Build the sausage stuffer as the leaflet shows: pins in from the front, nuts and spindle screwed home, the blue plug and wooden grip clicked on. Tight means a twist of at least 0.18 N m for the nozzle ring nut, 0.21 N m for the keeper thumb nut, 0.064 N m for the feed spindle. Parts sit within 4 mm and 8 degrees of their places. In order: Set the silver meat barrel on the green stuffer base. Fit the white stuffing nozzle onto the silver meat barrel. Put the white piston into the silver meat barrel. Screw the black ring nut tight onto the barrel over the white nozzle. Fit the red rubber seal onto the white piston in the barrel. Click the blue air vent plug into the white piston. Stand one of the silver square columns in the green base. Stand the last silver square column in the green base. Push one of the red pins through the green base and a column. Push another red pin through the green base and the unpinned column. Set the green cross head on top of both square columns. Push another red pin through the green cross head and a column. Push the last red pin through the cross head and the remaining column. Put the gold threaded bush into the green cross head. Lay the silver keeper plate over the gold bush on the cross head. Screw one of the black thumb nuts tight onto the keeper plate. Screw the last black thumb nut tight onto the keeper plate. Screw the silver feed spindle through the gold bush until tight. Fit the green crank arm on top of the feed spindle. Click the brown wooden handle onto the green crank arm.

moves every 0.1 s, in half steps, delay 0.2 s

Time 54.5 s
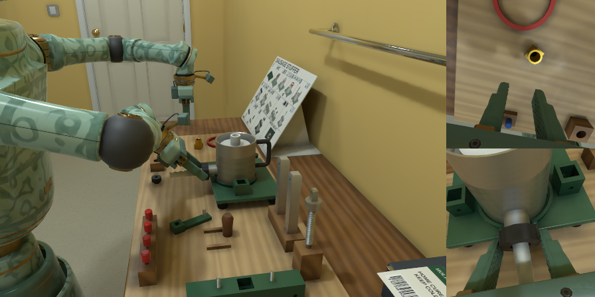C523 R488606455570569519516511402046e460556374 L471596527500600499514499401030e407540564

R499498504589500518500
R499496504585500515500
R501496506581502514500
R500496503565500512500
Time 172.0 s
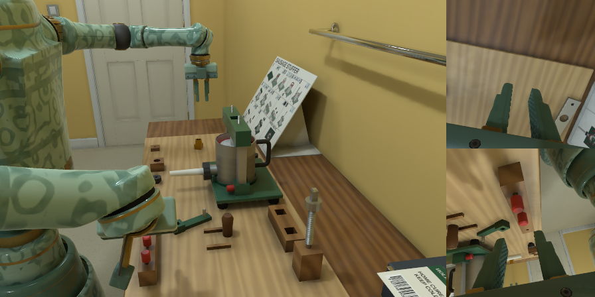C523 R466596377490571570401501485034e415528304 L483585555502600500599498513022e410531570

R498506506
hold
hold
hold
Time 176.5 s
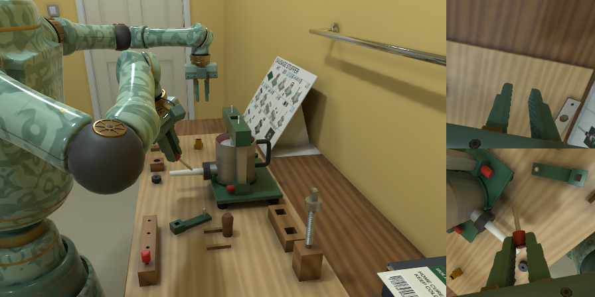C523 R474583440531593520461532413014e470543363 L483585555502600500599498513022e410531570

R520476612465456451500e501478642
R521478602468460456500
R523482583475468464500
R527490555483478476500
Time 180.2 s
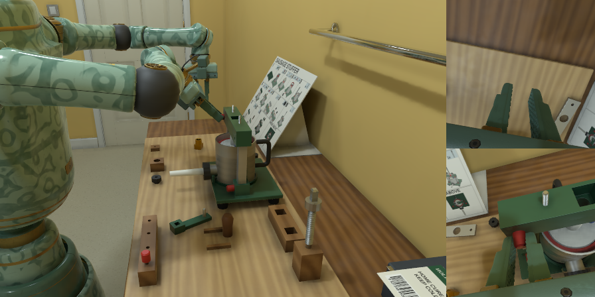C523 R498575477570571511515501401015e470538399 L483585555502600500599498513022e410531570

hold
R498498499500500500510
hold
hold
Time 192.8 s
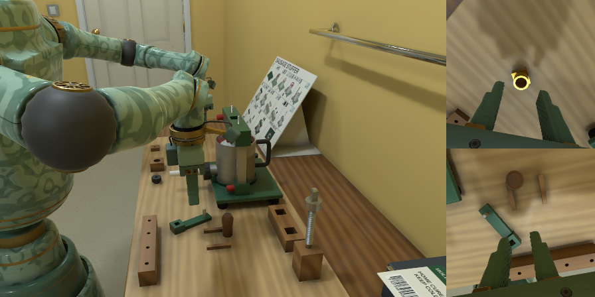C523 R485596405501600501516501401025e460532336 L480603525501600499569499427042e417543563

hold
L500502500
L502518501
L503534500
L500538500
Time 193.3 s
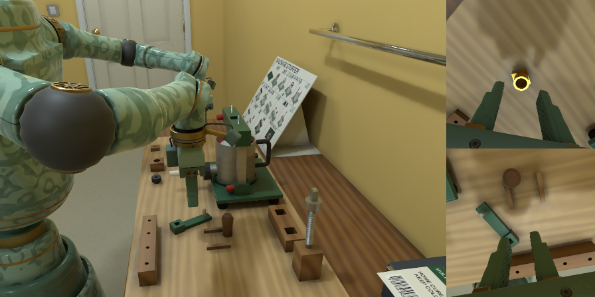C523 R485596404501600501516501401025e460532336 L480604525501600499569499427042e418544563

L498534499
L498524499
L500514500
L500506500
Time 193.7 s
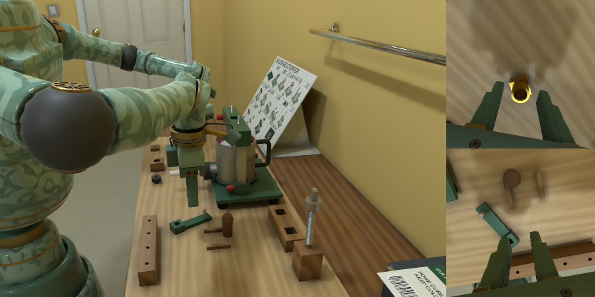C523 R485596404501600501516501401025e460532336 L480612524501600499569499427042e418548562

hold
hold
L497500500500500500460
L499500502500500500460
L500500500500500500470
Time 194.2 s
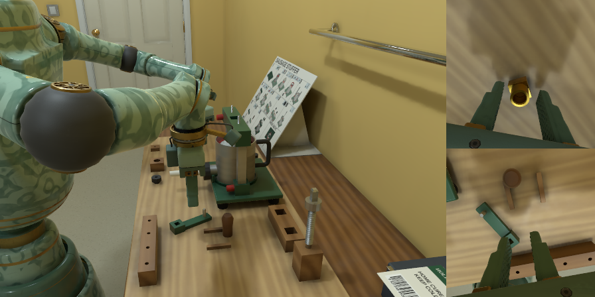C523 R485596404501600501516501401025e460532336 L480613524501600499569499427042e417548562

hold
L498492499
L498482499
L500472500
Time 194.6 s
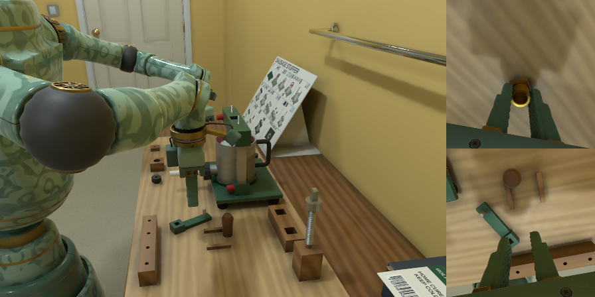C523 R485596404501600501516501401025e460532336 L480613525501600499569499427021e418548562

L500468500
L500472500
L499482502
L500488500
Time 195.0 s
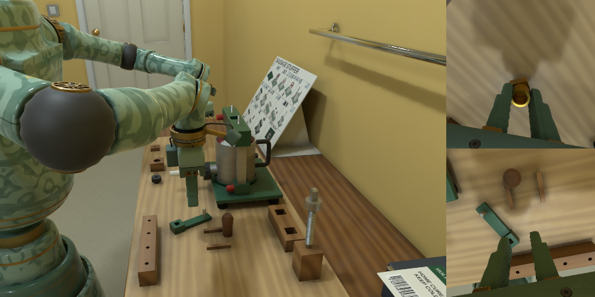C523 R485596404501600501516501401025e460532336 L480607525501600499569499427021e418545563

hold
hold
hold
hold
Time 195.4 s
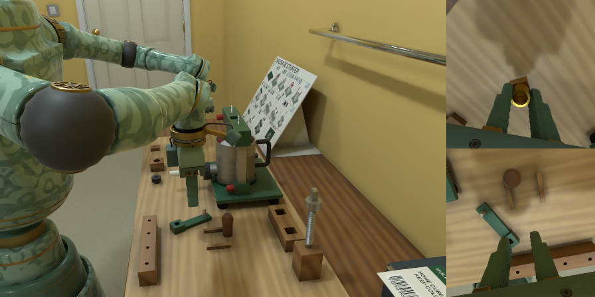C523 R485596404501600501516501401025e460532336 L480605525501600499569499427021e418545563

L497498500
hold
L499500502
hold
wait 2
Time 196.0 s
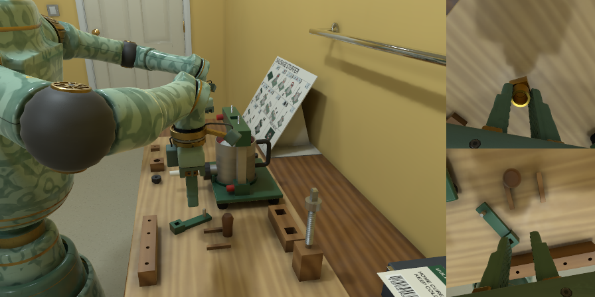C523 R485596404501600501516501401025e460532336 L480605525501600499569499427021e418545563

L503482490500498500500
L508464478500496500500
L516440461500492500500
L523422446500490500500
L525410440500490500500
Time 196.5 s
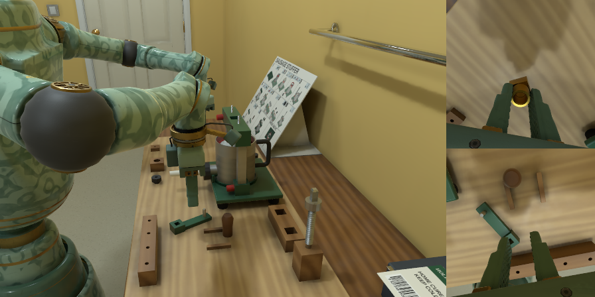C523 R485596404501600501516501401025e460532336 L481600522501600499570499429021e421542561

L526408439500488500500
L526406439500488500500
L526406439500488500500
L526410439500488500500
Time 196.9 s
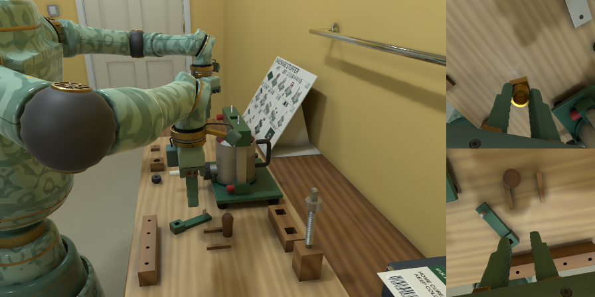C523 R485596404501600501516501401025e460532336 L487581509501600500576499435021e432531555

L527414435500488500500
L529426429501488498500
L533442424501486498500
L538462415500484500500
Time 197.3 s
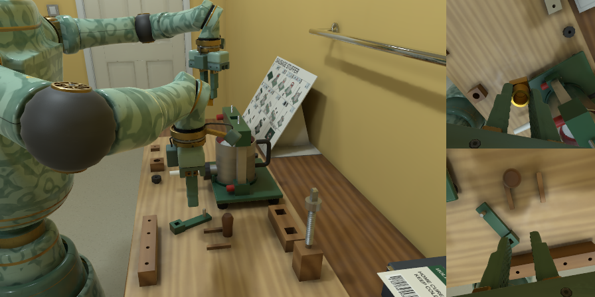C523 R485596404501600501516501401025e460532336 L493562495501600500582499443021e442517543

L540476406500484500500
L542492403501482498500
L542500400500482497500
L536508414500484497500
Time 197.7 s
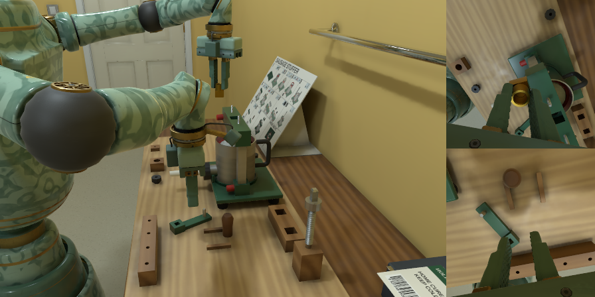C523 R485596404501600501516501401025e460532336 L501555476500600501588501453021e451511523

L529514433500486497500
L518522458500492497500
L508528481
L502524494
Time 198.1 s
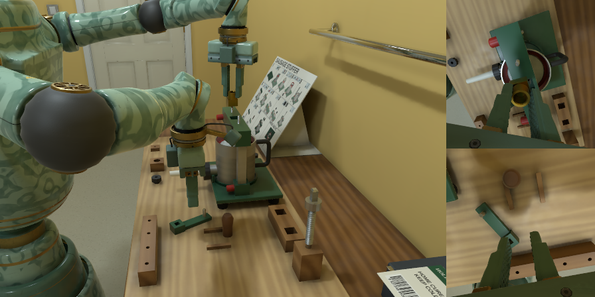C523 R485596404501600501516501401025e460532336 L508557458500600501593500464021e454512505

L500516500
hold
hold
hold
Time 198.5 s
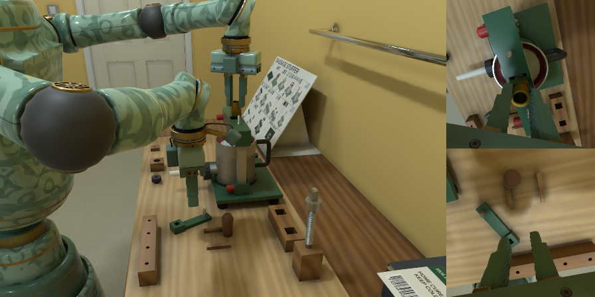C523 R485596404501600501516501401025e460532336 L508562457501600501593500464021e455515505

L497502500
L497504500497500500500
L499506502
L499508502
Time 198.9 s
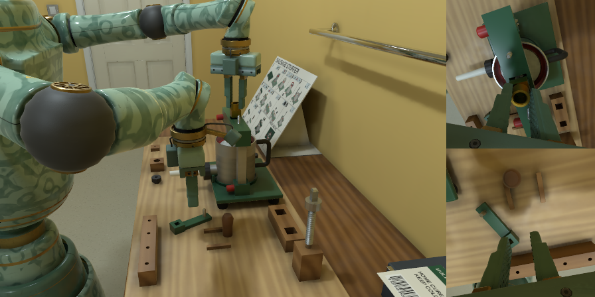C523 R485596404501600501516501401025e460532336 L508562457501600500593499464021e455515506

L497508500
L497508500
L498510499
L500514500
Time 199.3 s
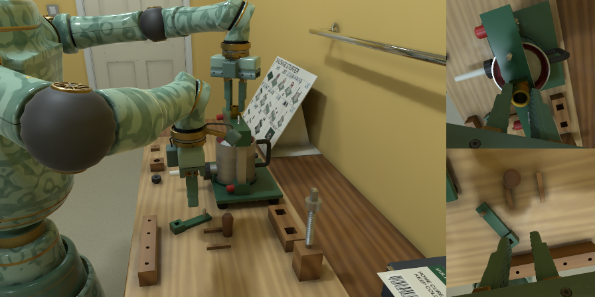C523 R485596404501600501516501401025e460532336 L508564457501600500593499464021e455517506

L500514500
L499512502
L497506500
hold
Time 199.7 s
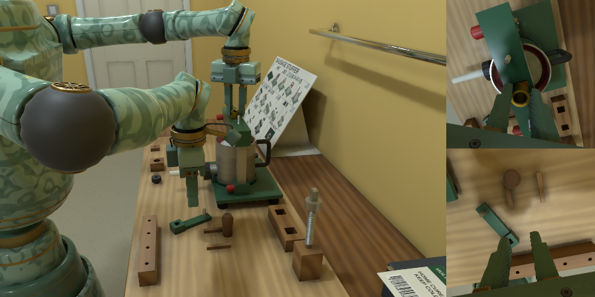C523 R485596404501600501516501401025e460532336 L508567457501600500593499464021e455519507

hold
L498504499500500500513
hold
hold
hold
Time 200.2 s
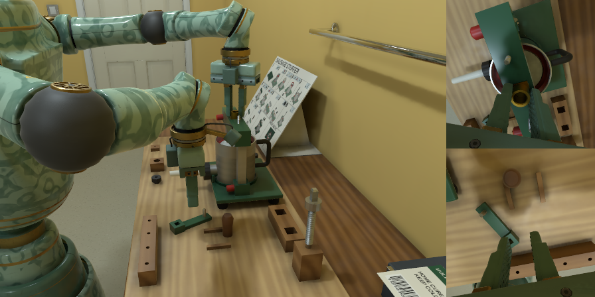C523 R485596404501600501516501401025e460532336 L508568457501600500593499464034e455519507

L499496502
L499488502
L499476502
L497460503
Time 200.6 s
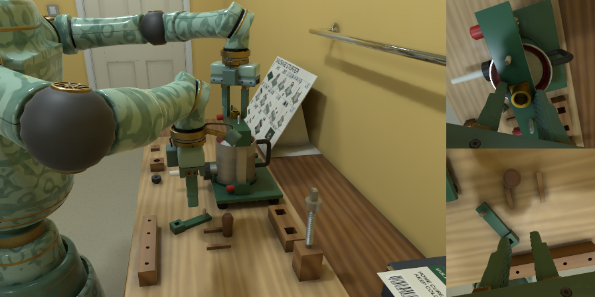C523 R485596404501600501516501401025e460532336 L508567457501600500593499464034e455519507

L494450511
L485456531
L476470555
L467486579
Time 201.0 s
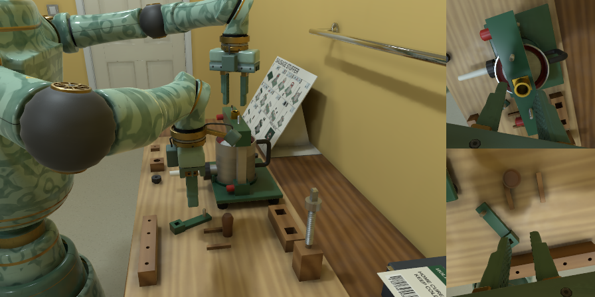C523 R485596404501600501516501401025e460532336 L507558460501600500593499464034e454513510

L463502591
L460518594
L461532589
L464548586
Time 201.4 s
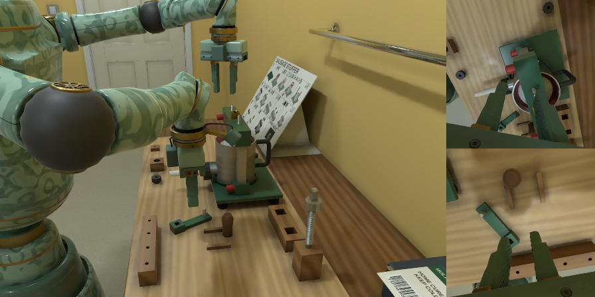C523 R485596404501600501516501401025e460532336 L500558478502600500593498464034e448514530

L463560583
L465566578
L468566572
L477550554
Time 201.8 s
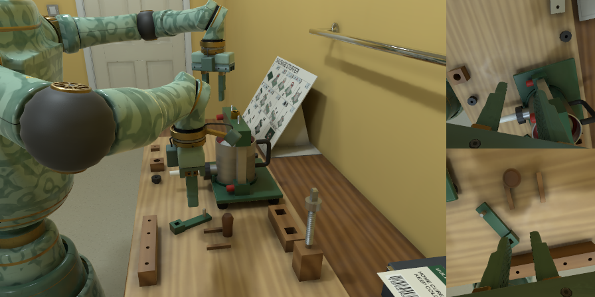C523 R485596404501600501516501401025e460532336 L493570497501600499593498464034e439522547

L485532534
L492516517
hold
hold
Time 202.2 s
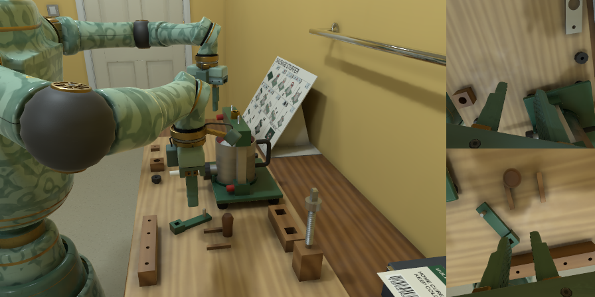C523 R485596404501600501516501401025e460532336 L490578505501600500593499464034e434528553

hold
R500506500e500514500 L500504500
R500520500499500502500e503534500 L500520500499500502500e503516503
R500536500e506552499 L500536500e506532505
R500546500e507558498 L500544500e507540508
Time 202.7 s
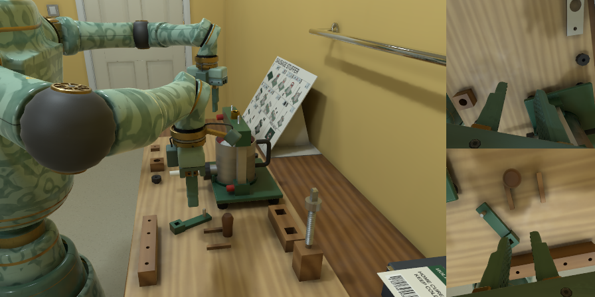C523 R485597404501600501516501401025e461535337 L490579505501600500593499464034e434529553

R500542500e507554495 L500540500e508540509
R498528499e508546493 L498528499e508532509
Re504528495 L497512500501500498500e505516507
hold
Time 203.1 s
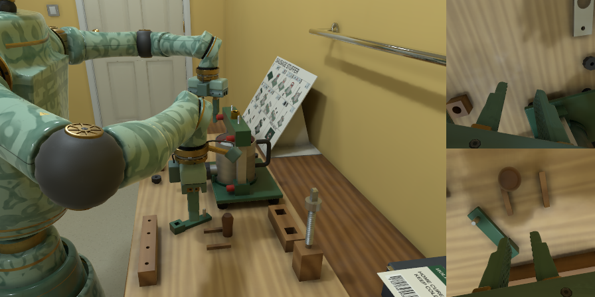C523 R485606404500600500516500401025e462547336 L490589505500600499593499464034e436537555

hold
R497502500 L497500497
hold
L500500500500500500518
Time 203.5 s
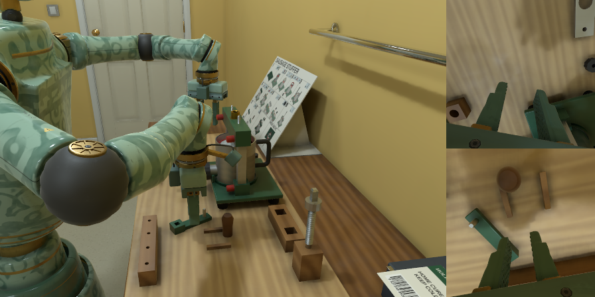C523 R485607404500600500516500401025e462548336 L489589505501600500593499464034e436538555

L510504510500496500500
L527510524500490500500
L551520542500482500500
L573528559500476500500
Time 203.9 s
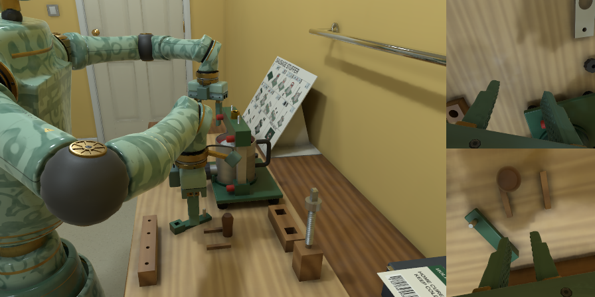C523 R485607404500600500516500401025e462548336 L491590507501600500594499466052e436538555

L587532571500470500500
L589534575498470499500
L580534567500472497500
L567534557503476497500
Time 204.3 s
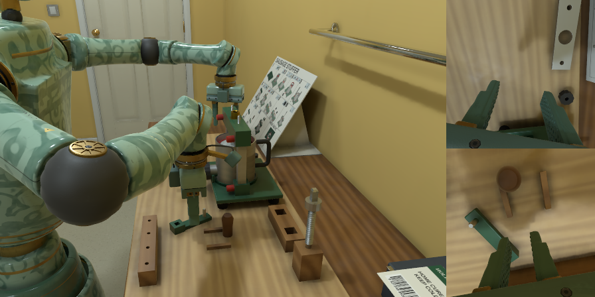C523 R485607404500600500516500401025e462548336 L508596519500600499599500484052e442542548

L547534538503484497500
L525534520503492497500
L511528509
L505518504
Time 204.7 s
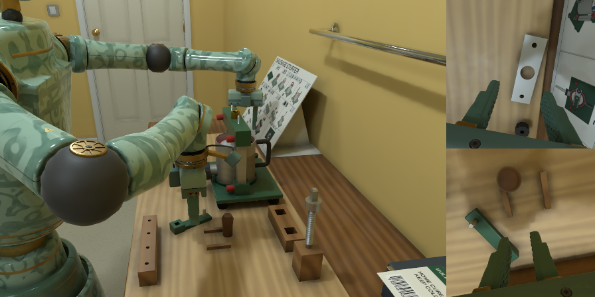C523 R485607404500600500516500401025e462548336 L521604529500600499600500499052e448546537

L502508501
hold
L498500499
hold
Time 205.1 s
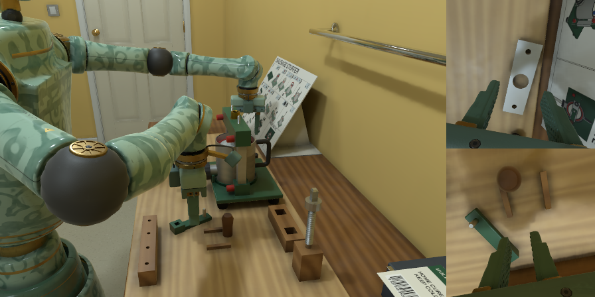C523 R485607404500600500516500401025e462548336 L522608530501600499600499500052e449547536

L499500502
L499514502
L497532500
L498538499
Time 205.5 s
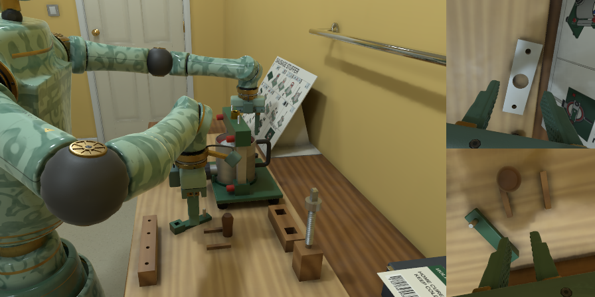C523 R485607404500600500516500401025e462548336 L522608530501600500600499500052e449548536

L500534500
L498524499500500500500
L500514500
L500508500
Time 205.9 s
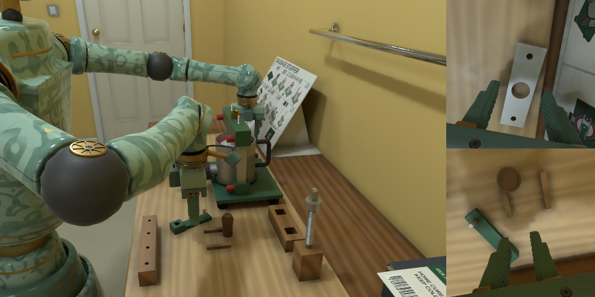C523 R485607404500600500516500401025e462548336 L522616530501600499600499500052e449551534

hold
hold
L497498500500500500460
L497498500500500500460
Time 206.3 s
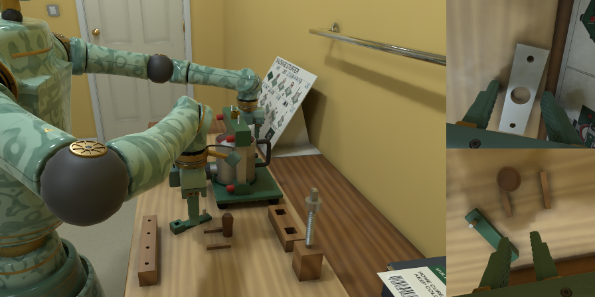C523 R485607404500600500516500401025e462548336 L522618530501600500600499500052e449552534

L500498500500500500465
L500498500
hold
L498488499
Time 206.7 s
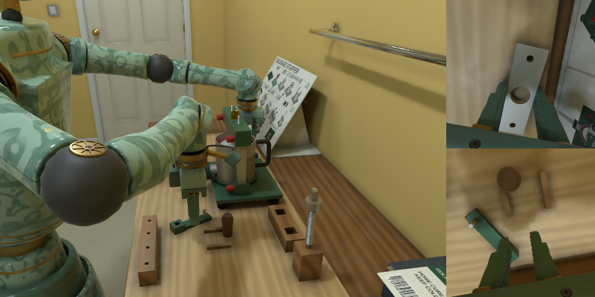C523 R485607404500600500516500401025e462548336 L522618530501600500600499500033e449552534

L498478499
L499470502
L499468502
L500474500
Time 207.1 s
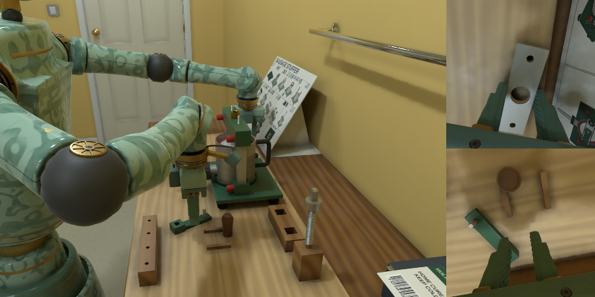C523 R485607404500600500516500401025e462548336 L522615530501600500600499499033e449550535

L498484499
L498490499
hold
hold
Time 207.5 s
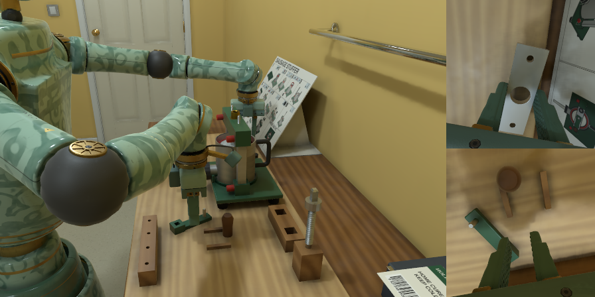C523 R485607404500600500516500401025e462548336 L522610530501600500600499500033e449549536

hold
L498484490
L495464478500498500500
L492434460e499464514
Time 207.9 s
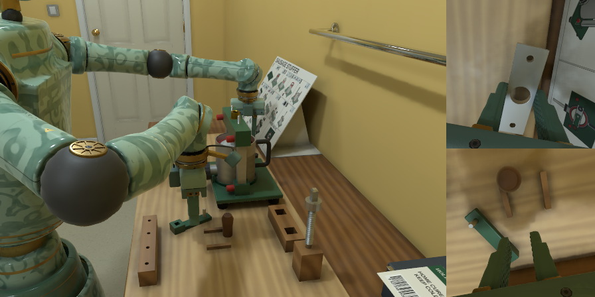C523 R485607404500600500516500401025e462548336 L521609529501600500600499499033e449548536

L490414443500496500500e502452510
L490402436499496502500e506448499
L488402436499496502500
L489400434499496502500
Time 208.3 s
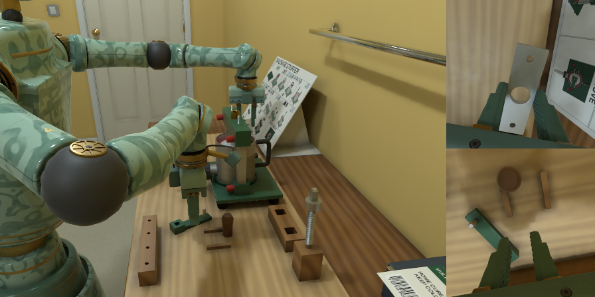C523 R485607404500600500516500401025e462548336 L520595520502600500600498502033e448542539

L489398434499496502500
L489398432499496502500
L489404432500496500500
L486418425500496500500
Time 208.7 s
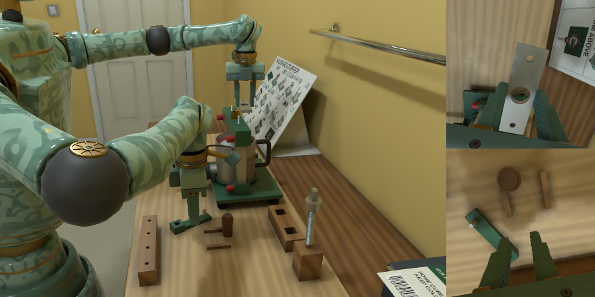C523 R485607404500600500516500401025e462548336 L517571505501600499600499505033e451527535

L484432418499496502500
L485452408499494502500
R498498499501500498500 L484470399500494500500
L482486392500494500500
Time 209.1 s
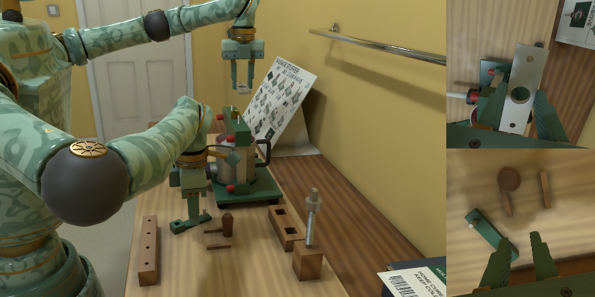C523 R485607404500600500516500401025e462548336 L514557490501600499600499508033e452519528

L481496390500494500500
L484506402500494500500
L487512420498494499500
L490520448
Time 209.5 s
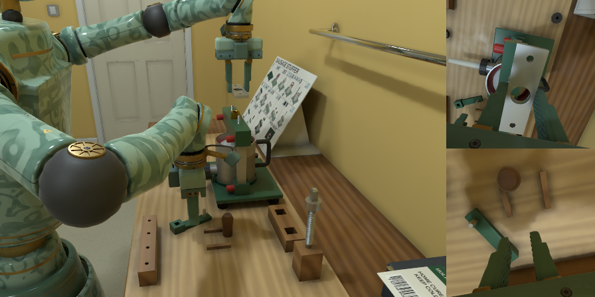C523 R485607404501600501516501401025e462548335 L509556464500600500599500514033e456514512

L495526475
L496522492
L498514499
L499506502
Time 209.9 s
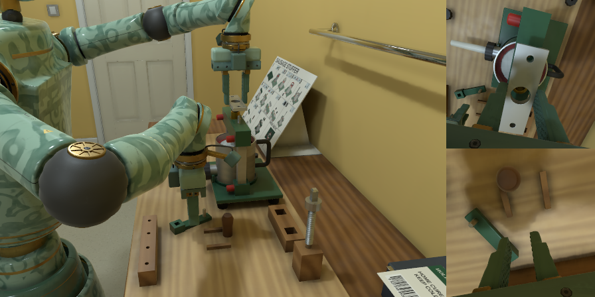C523 R485607404501600501516501401025e462548335 L508561457501600499599499515033e457517508

hold
hold
hold
L498502499500500503500
L498504499
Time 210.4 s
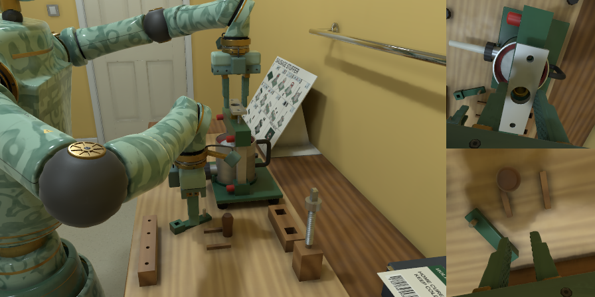C523 R485607404501600501516501401025e462548335 L508562457501600499599499515033e457517508

L500508500
L498510499
L497510500
L499510502
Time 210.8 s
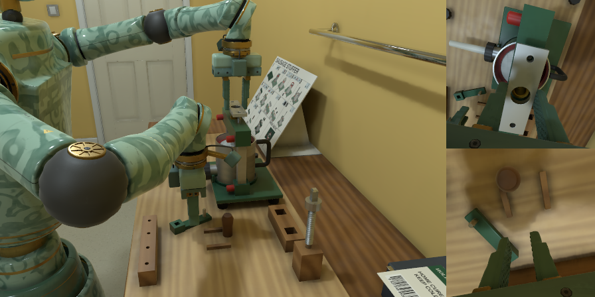C523 R485607404501600501516501401025e462548335 L508564457499600499599501515033e457519508

L500510500
L498510499
L498512499
L499512502
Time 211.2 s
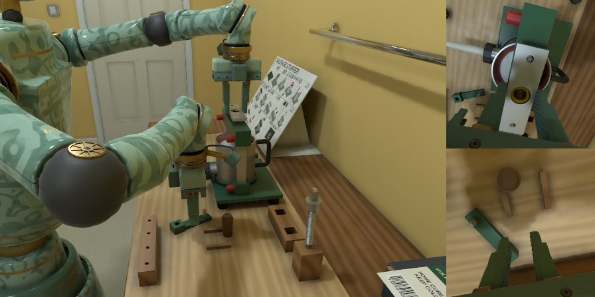C523 R485607404501600501516501401025e462548335 L508566457499600499599501515033e457520508

hold
hold
hold
L498498499500500500513
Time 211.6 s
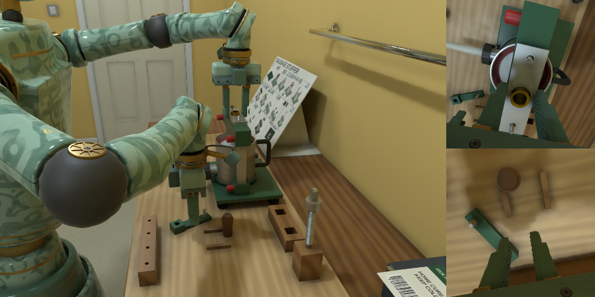C523 R485607404501600501516501401025e462548335 L508568457499600499599501515033e457521509

hold
hold
hold
L499494502
L499482502
